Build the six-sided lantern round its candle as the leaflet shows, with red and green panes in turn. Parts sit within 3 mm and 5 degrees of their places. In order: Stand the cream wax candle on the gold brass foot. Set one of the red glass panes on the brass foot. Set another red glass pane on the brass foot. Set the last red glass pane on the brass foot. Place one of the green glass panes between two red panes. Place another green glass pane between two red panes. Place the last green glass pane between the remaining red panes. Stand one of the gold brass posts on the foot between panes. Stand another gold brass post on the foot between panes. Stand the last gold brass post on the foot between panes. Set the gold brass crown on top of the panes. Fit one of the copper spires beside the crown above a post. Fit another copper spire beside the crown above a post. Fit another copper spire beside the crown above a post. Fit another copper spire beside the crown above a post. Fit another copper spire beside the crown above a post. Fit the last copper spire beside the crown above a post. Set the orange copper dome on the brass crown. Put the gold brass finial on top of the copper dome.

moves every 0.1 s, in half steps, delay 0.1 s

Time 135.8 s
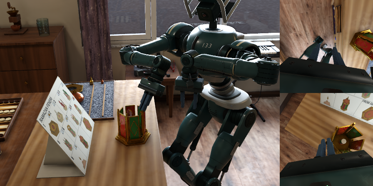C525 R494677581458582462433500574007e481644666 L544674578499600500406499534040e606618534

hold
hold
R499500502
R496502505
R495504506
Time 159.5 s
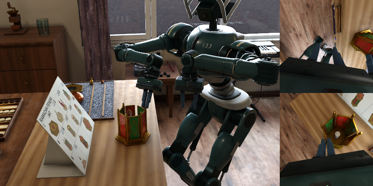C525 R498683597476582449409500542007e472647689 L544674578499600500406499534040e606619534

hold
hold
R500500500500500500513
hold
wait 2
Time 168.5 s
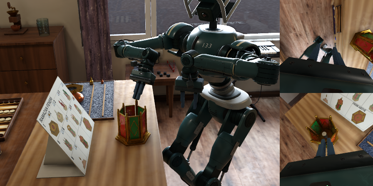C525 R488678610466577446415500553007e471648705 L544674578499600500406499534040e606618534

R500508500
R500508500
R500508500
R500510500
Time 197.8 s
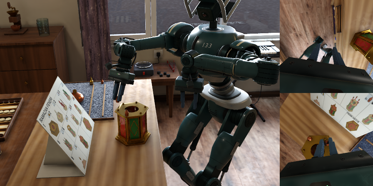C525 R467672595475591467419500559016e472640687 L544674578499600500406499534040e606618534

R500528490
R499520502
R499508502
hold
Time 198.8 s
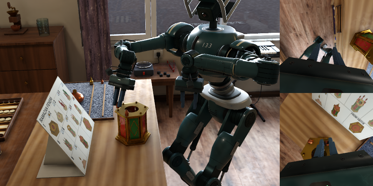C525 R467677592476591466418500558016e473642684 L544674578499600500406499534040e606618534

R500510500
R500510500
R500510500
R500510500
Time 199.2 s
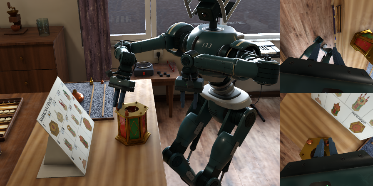C525 R467679592476591466418500558016e473643684 L544674578499600500406499534040e606618534

R500510500
R500510500
R500508500
hold
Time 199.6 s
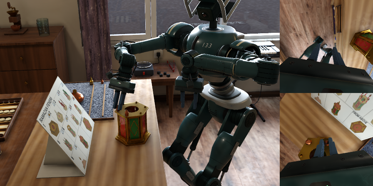C525 R467680592475591466418500558016e473644685 L544674578499600500406499534040e606618534

R500500500500500500500
hold
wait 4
R500500500501500498514
hold
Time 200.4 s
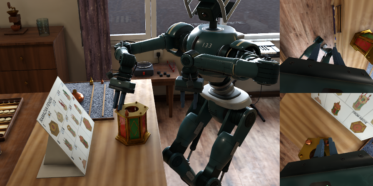C525 R467681592476591466418500558021e473644685 L544674578499600500406499534040e606618534

R500500500
hold
hold
R500486500
R500466500
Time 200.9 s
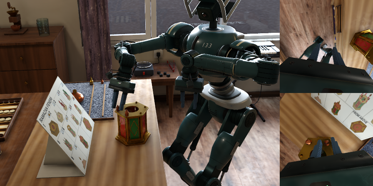C525 R467681592476591466418500558030e473644684 L544674578499600500406499534040e606618534

R500456503
R498456509500502500500
R490462535500508500500
R484468566500514500500
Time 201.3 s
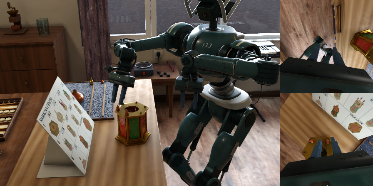C525 R467672593476591466419500558030e473640684 L544674578499600500406499534040e606618534

R476480596500518500500
R472494615500522500500
R470504623500528500500
R471510625501530498500
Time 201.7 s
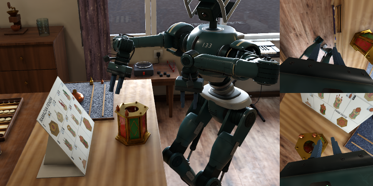C525 R463668612471591469427500568030e470638701 L544674578499600500406499534040e606618534

R471516622501532498500
R470518623501534498500
R471520625503536500500
R471520625502536501500
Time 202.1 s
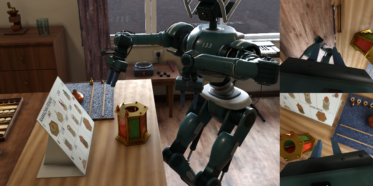C525 R456670639465591476445500584030e472640724 L544674578499600500406499534040e606618534

R471520625500536500500
R473522623501538498500
R473524623501538498500
R471524622500538500500
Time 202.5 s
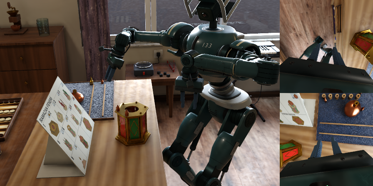C525 R451675666460591487470500595030e481640746 L544674578499600500406499534040e606618534

R471524622500538500500
R473526623503538500500
R474528622503536500500
R474528622500536500500
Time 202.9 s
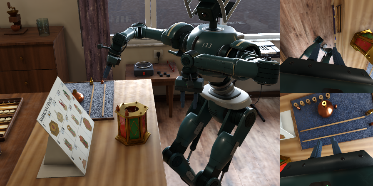C525 R445680692458591499498500600030e495637762 L544674578499600500406499534040e606618534

R474530622500534500500
R475530620500532500500
R475532620502530501500
R475536620502528501500e541486522
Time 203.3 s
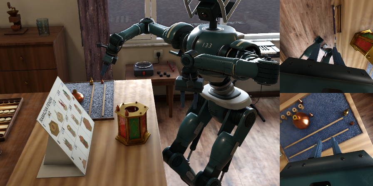C525 R439687719459591510523500597030e508633772 L544674578499600500406499534040e606618534

R476542616500526500500e533490516
R477548611500524500500e526492512
R480550594500518500500e515494507
R484546569502514501500e502500501
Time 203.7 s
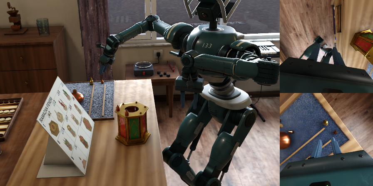C525 R435696744462591518542500591030e516630776 L544674578499600500406499534040e606618534

R494544541
R496538515500502500500
R500524503
hold
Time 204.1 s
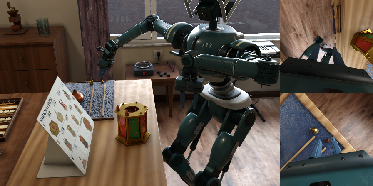C525 R433705754463591520548500588030e515630776 L544674578499600500406499534040e606618534

R500500500
hold
hold
R497518500
R494536501500500500496
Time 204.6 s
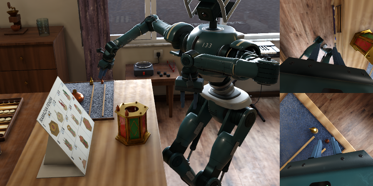C525 R432707754463591520548500588030e515630775 L544674578499600500406499534040e606618534

R497542500
R500538500
R500524500
hold
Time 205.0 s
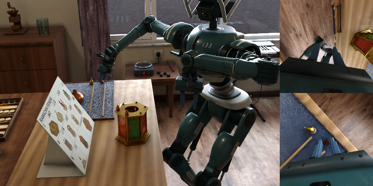C525 R432714754463591520548500588026e512631774 L544674578499600500406499534040e606618534

R502500501
R502498501500500500474
hold
hold
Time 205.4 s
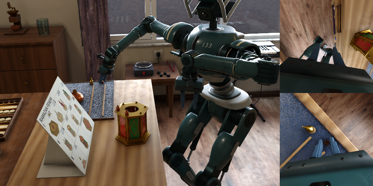C525 R432715754463591520548500588021e512632774 L544674578499600500406499534040e606618534

hold
hold
hold
R500482500
R501464496
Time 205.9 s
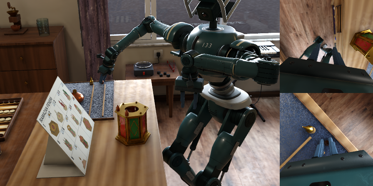C525 R432715754463591520548500588017e512632774 L544674578499600500406499534040e606618534

R505454481500498500500
R512454461500494500500
R523450434500486500500
R533446409500480500500
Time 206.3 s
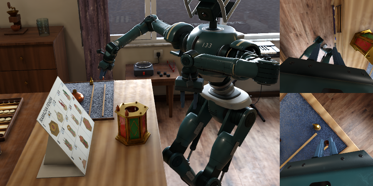C525 R434705749462591519545500589017e514630775 L544674578499600500406499534040e606618534

R537450394500478500500
R538458390500476500500e482512491
R537464387500472500500e475518490
R538464385498470499500
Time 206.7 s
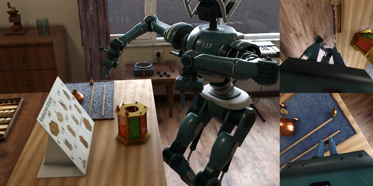C525 R442695726459590513529500596017e513631775 L544674578499600500406499534040e606618534

R540466384498468499500
R541470385500466500500
R541470385500464500500
R540472384500464500500
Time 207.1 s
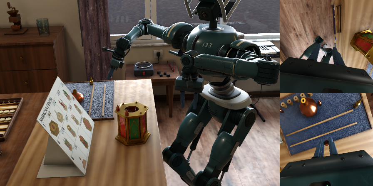C525 R450688701457590502504500600017e504634770 L544674578499600500406499534040e606618534

R540472384498462499500
R541472385498462499500
R543474384500462500500
R543476384500462500500e435510411
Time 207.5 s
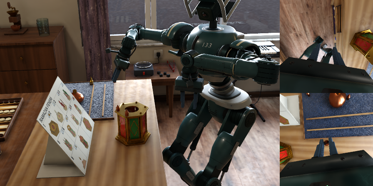C525 R459682676459591490476500597017e490639758 L544674578499600500406499534040e606618534

R543476384500460500500
R543474384500460500500
R543476384498462499500
R543478384498462499500
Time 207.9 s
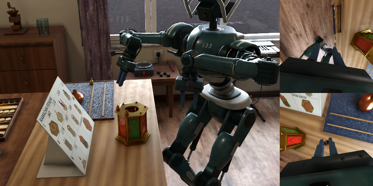C525 R468676650464591479449500586017e477641737 L544674578499600500406499534040e606618534

R544480385500464500500
R544480385500464500500
R545482383498466499500
R545484383497468500500
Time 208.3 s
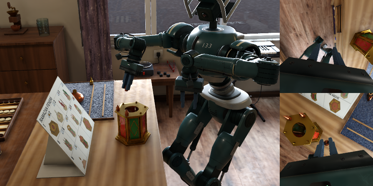C525 R477672625471591470428500569017e470641713 L544674578499600500406499534040e606618534

R544486385499470502500
R543488384499472502500
R543496386498474499500
R540506394498476499500
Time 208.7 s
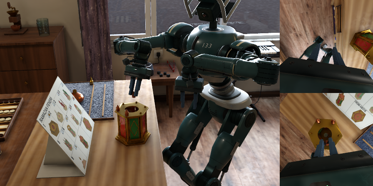C525 R486669599478591465415500552017e472638689 L544674578499600500406499534040e606618534

R531514418497482500500
R521522443499488502500
R509530472
R502530491
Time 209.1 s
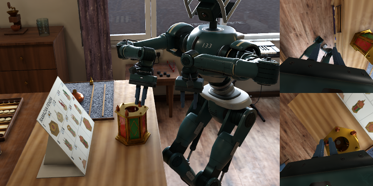C525 R493673583483591463409500541017e477639674 L544674578499600500406499534040e606618534

R500520500
R499508502498500499500
hold
hold
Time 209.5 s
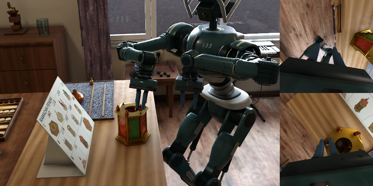C525 R492676583483591462409500541017e477641673 L544674578499600500406499534040e606618534

hold
R500500500
R502504501
R503508500
R500510500
R500510500
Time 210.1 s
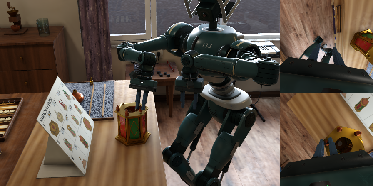C525 R493677583483591462409500541017e477641674 L544674578499600500406499534040e606618534

R500510500
R500510500
R500510500
R500510500
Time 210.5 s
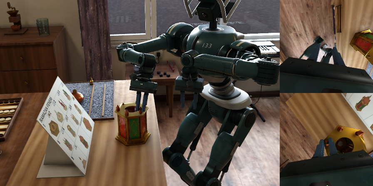C525 R493679583483591462409500541017e477643674 L544674578499600500406499534040e606618534

R500510500
R500508500
hold
R500500500500500500500
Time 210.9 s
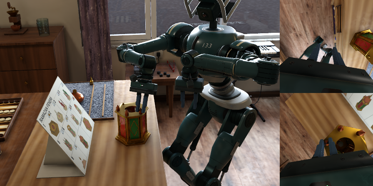C525 R493681583483591461409500541017e477643674 L544674578499600500406499534040e606618534

hold
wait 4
R500500500500500500514
hold
hold
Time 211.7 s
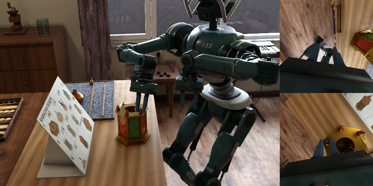C525 R493681583483591461409500541024e477643674 L544674578499600500406499534040e606618534

hold
R500498500
R500484500
R500466500
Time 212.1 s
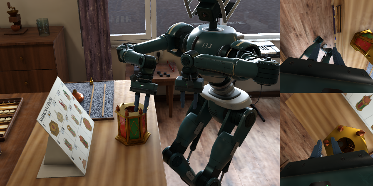C525 R493680583483591461409500541031e477643674 L544674578499600500406499534040e606618534

R499456502
R495458509500502500500
R486468537500506500500
R473480568499512502500
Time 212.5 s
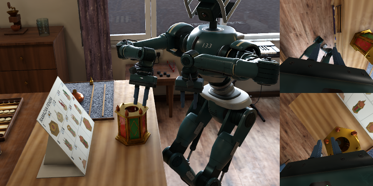C525 R492671585482591461409500542031e476639674 L544674578499600500406499534040e606618534

R460494593496516502500
R452508607496520502500
R442518610496524502500
R435522606496526502500
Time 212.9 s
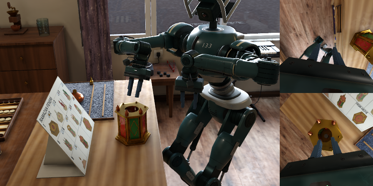C525 R483671605476589461415500553031e471639692 L544674578499600500406499534040e606618534

R426524602496530505500
R418524596496534505500
R410526587495536506500
R403526579495538506500
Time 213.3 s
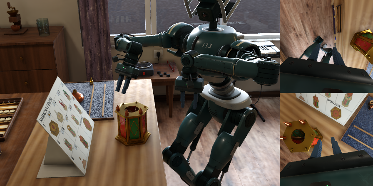C525 R467676627464587465430500572031e471642716 L544674578499600500406499534040e606618534

R396528571495540506500
R392530563495540509500
R389532555495540509500
R386534548497538508500
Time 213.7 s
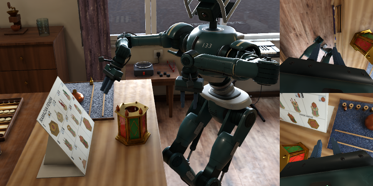C525 R444682642450583474454500589031e474644730 L544674578499600500406499534040e606618534

R382534540497534508500
R380534531498532509500
R380534521498528509500
R382534512499524507500
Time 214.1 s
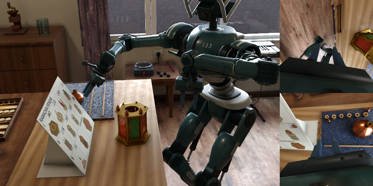C525 R419690651441580487478500598031e475647730 L544674578499600500406499534040e606618534

R382534499499522507500
R387536486498520506500
R408538479499514504500
R432538477500510503500
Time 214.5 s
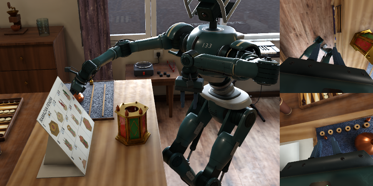C525 R394697651437578496494500600031e472650717 L544674578499600500406499534040e606618534

R459534484500506503500
R485532491
R498520496
R501508496
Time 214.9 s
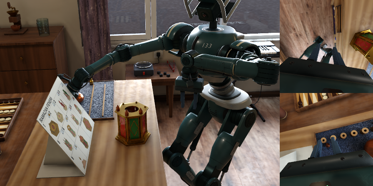C525 R387705649436577499498500600031e472653705 L544674578499600500406499534040e606618534

hold
hold
hold
R504518498
R506534495500500500496
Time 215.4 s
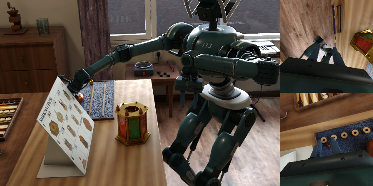C525 R387705649436577499498500600031e472654705 L544674578499600500406499534040e606618534

R505544496
R501540498
R500524500
R500508500
